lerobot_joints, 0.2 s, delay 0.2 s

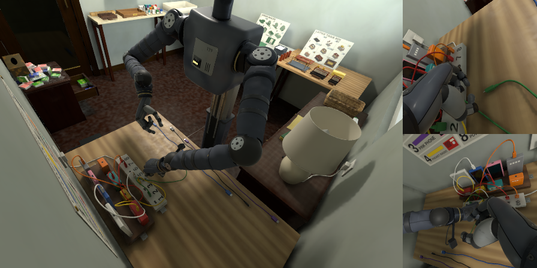R joints 29 43 -58 132 37 -54 113, 383 15 278, -16 88 -44, 88 -8 -47, 15, tips 15 26 125, 16 67 126, 6 43 74, -10 40 66, -22 39 60. L joints 69 32 -122 91 59 -13 8, 438 66 40, 0 1 -100, -32 95 1, 9, tips 18 -30 106, 18 -64 108, 6 -44 74, -10 -40 66, -22 -40 59. Torso joints 886. Base. Camera 708 497 856, -56 -42 -72, -69 71 12
{"right_j1.pos": 29.0, "right_j2.pos": 43.0, "right_j3.pos": -58.0, "right_j4.pos": 131.7, "right_j5.pos": 37.1, "right_j6.pos": -54.4, "right_j7.pos": 112.8, "right_grip.pos": 15, "right_thumb_x.pos": 15.0, "right_thumb_y.pos": 25.6, "right_thumb_z.pos": 124.6, "right_index_x.pos": 15.6, "right_index_y.pos": 67.4, "right_index_z.pos": 126.0, "right_middle_x.pos": 6.2, "right_middle_y.pos": 43.4, "right_middle_z.pos": 74.3, "right_ring_x.pos": -10.0, "right_ring_y.pos": 40.0, "right_ring_z.pos": 66.4, "right_little_x.pos": -21.7, "right_little_y.pos": 39.1, "right_little_z.pos": 59.8, "left_j1.pos": 69.3, "left_j2.pos": 31.7, "left_j3.pos": -122.3, "left_j4.pos": 91.0, "left_j5.pos": 59.2, "left_j6.pos": -12.9, "left_j7.pos": 8.4, "left_grip.pos": 10, "left_thumb_x.pos": 17.6, "left_thumb_y.pos": -29.8, "left_thumb_z.pos": 106.3, "left_index_x.pos": 17.7, "left_index_y.pos": -64.3, "left_index_z.pos": 107.6, "left_middle_x.pos": 6.4, "left_middle_y.pos": -43.6, "left_middle_z.pos": 74.2, "left_ring_x.pos": -9.8, "left_ring_y.pos": -40.2, "left_ring_z.pos": 66.0, "left_little_x.pos": -21.6, "left_little_y.pos": -39.5, "left_little_z.pos": 59.4, "t1.pos": 886.1, "forward.pos": 0.0, "left.pos": 0.0, "turn_left.pos": 0.0}

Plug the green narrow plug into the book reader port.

{"right_j1.pos": 28.7, "right_j2.pos": 43.1, "right_j3.pos": -58.0, "right_j4.pos": 131.9, "right_j5.pos": 36.7, "right_j6.pos": -54.1, "right_j7.pos": 112.9, "right_grip.pos": 15, "right_thumb_x.pos": 15.2, "right_thumb_y.pos": 25.5, "right_thumb_z.pos": 124.6, "right_index_x.pos": 15.5, "right_index_y.pos": 67.6, "right_index_z.pos": 126.0, "right_middle_x.pos": 5.6, "right_middle_y.pos": 43.6, "right_middle_z.pos": 74.2, "right_ring_x.pos": -10.0, "right_ring_y.pos": 39.9, "right_ring_z.pos": 66.5, "right_little_x.pos": -21.5, "right_little_y.pos": 39.1, "right_little_z.pos": 59.9, "left_j1.pos": 67.5, "left_j2.pos": 32.1, "left_j3.pos": -120.9, "left_j4.pos": 91.1, "left_j5.pos": 57.0, "left_j6.pos": -13.5, "left_j7.pos": 8.9, "left_grip.pos": 9, "left_thumb_x.pos": 17.6, "left_thumb_y.pos": -29.9, "left_thumb_z.pos": 106.0, "left_index_x.pos": 17.7, "left_index_y.pos": -64.4, "left_index_z.pos": 107.5, "left_middle_x.pos": 6.3, "left_middle_y.pos": -44.0, "left_middle_z.pos": 74.3, "left_ring_x.pos": -9.8, "left_ring_y.pos": -40.2, "left_ring_z.pos": 65.6, "left_little_x.pos": -21.4, "left_little_y.pos": -39.5, "left_little_z.pos": 59.4, "t1.pos": 886.0, "forward.pos": 0.2, "left.pos": 0.0, "turn_left.pos": 0.0}
